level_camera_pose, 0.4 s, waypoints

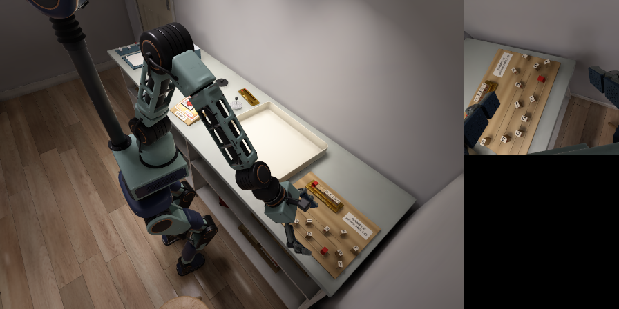R 254 687 312, 68 72 -15, -31 10 -94, 138. Base. Camera 1714, 2 75 66, 100 -3 0
R563672328568572485469510406138 B500500500

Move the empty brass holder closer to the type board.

R578684357557580483471501404138
